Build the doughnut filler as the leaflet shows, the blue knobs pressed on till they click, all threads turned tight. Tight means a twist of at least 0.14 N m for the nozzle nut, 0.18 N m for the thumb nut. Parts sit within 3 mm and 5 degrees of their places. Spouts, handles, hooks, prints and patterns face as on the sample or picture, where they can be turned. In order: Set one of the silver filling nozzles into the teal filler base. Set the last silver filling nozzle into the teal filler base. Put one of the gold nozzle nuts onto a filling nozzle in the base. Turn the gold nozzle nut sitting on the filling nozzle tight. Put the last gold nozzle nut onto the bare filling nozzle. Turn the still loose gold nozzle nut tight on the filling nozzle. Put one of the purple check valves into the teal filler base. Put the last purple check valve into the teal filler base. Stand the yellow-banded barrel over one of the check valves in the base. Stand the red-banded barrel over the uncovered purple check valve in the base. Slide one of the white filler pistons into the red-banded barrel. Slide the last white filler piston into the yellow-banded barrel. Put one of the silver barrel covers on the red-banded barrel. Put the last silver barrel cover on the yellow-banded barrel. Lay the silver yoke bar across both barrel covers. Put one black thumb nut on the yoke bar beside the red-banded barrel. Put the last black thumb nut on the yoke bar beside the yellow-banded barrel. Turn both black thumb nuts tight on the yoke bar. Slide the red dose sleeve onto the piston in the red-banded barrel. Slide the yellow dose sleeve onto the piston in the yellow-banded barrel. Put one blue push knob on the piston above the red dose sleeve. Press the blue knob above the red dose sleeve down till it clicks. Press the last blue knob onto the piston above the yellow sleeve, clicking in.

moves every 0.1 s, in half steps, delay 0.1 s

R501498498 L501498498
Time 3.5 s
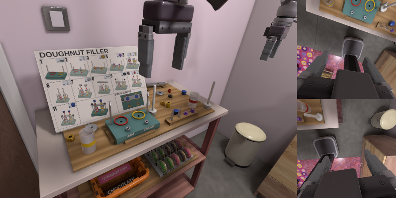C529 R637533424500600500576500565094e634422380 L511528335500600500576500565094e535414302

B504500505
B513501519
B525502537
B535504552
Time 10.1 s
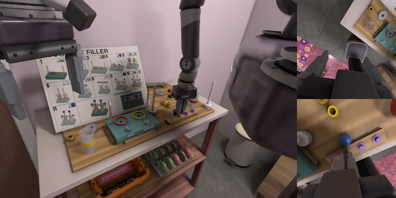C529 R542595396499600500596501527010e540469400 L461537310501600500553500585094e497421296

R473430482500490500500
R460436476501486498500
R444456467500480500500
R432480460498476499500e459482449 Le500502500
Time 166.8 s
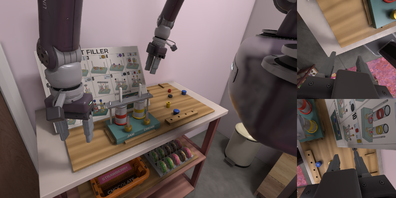C529 R505563437476597490449496586040e545448411 L457578330500600500600500497057e484458313

R493596532497500501500
R493604521499500502500
R493600517499500502500
R494586513499500502500
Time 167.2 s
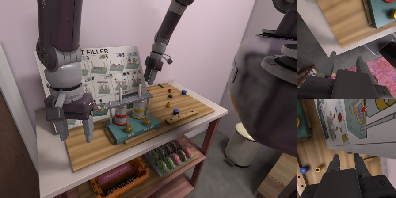C529 R504586445475596485449500586040e544476420 L457578330500600500600500497057e484458313

R493562510
R496534505
hold
hold
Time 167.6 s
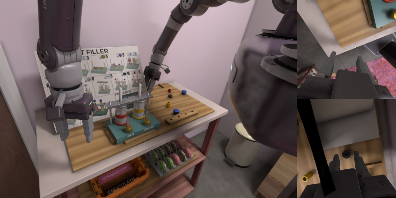C529 R503595447475596485449500586040e545486421 L457578330500600500600500497057e484458313

hold
hold
hold
R500512496
R501526494
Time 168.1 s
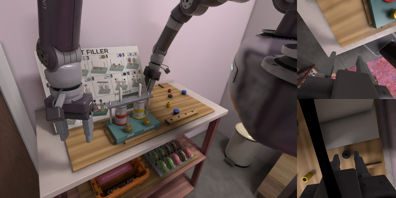C529 R503595447475596486449499586040e544485421 L457578330500600500600500497057e484458313

R501534494
R501530498
R501520498
R503508499
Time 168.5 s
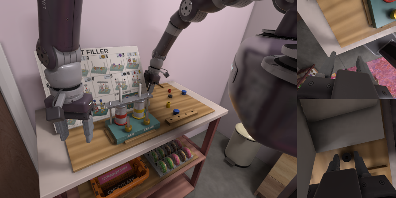C529 R502601446475596485448500586040e544492420 L457578330500600500600500497057e484458313

hold
R501498498
hold
R501498498500502500460
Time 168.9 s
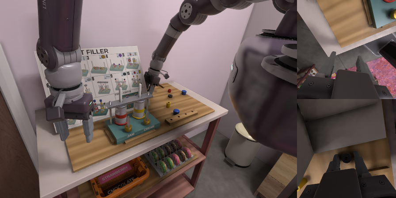C529 R502603446475596486449499586040e545494420 L457578330500600500600500497057e484458313

hold
hold
hold
R502490496
R502478496
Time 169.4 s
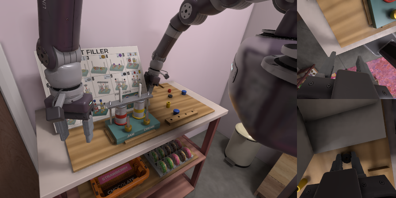C529 R503603446475596486449500586026e545493420 L457578330500600500600500497057e484458313

R502456494
R506434492
R510416482
R513402475
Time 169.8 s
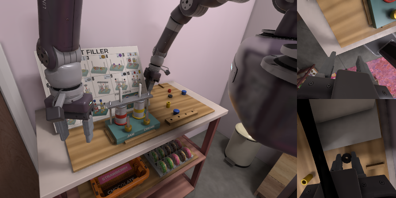C529 R503595445474596486450499586026e544484420 L457578330500600500600500497057e484458313

R515394465
R518396458498502499500
R519412441498504499500
R521434417498504499500
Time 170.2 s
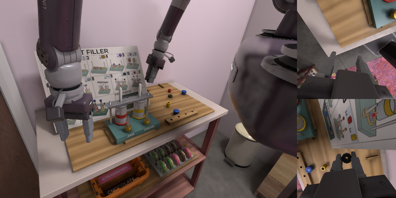C529 R507572438474596487451498587026e546456415 L457578330500600500600500497057e484458313

R513452401498504499500
R500460393498506499500
R480464395498506499500
R461466400498508499500
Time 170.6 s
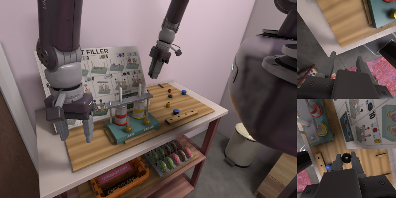C529 R508563421474596488454498589026e546446406 L457578330500600500600500497057e484458313

R445466406497508501500
R434466415497506501500
R427468422497506501500
R419476426499508502500
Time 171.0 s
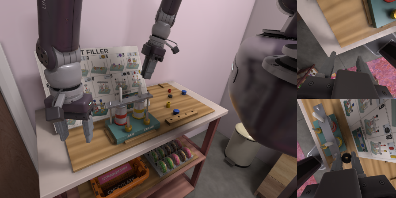C529 R498556401473596489459499591026e540439392 L457578330500600500600500497057e484458313

R417486425499508502500
R415492424499506502500
R421502422499506502500
R429514423499508502500
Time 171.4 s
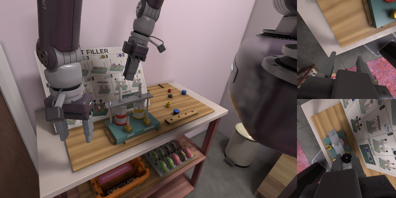C529 R481553385473596490464499593026e531438380 L457578330500600500600500497057e484458313

R444524432499506502500
R465534450499504502500
R483530469
R493514486
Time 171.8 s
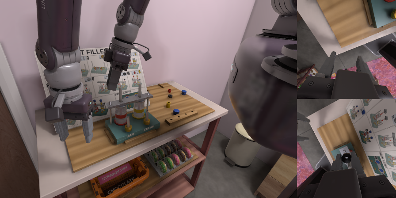C529 R470558372472596491468499595026e523444371 L457578330500600500600500497057e484458313

hold
hold
hold
hold
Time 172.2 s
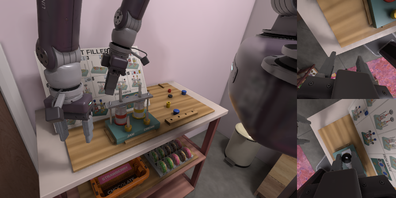C529 R469560370472596491468499595026e522446370 L457578330500600500600500497057e484458313

R503514499
R504528500
R504532500
R502526501
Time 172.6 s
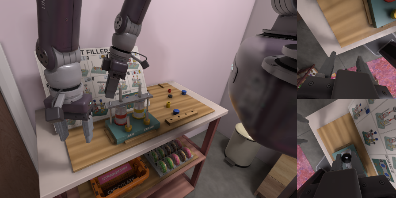C529 R469564370472596491468500595026e521449370 L457578330500600500600500497057e484458313

R504522500
R504518500
R503514499
R503514499
